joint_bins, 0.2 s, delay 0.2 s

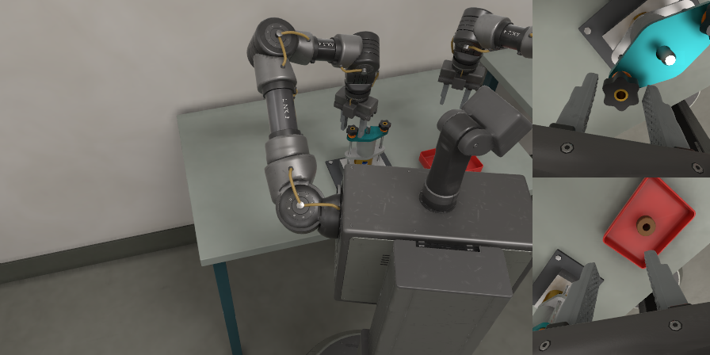R joints 125 7 -129 78 -64 41 -6, 600 -143 231, 0 0 -100, -29 -96 0, 46. L joints 122 19 -112 108 -70 25 148, 494 142 198, 0 0 -100, -49 -87 0, 45. Torso joints 684. Base. Camera -578 223 1172, 66 11 -74, 12 -99 -4

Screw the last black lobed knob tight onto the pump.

128 128 128 128 128 128 128 106 128 129 128 129 128 128 129 54 128 128 128 128
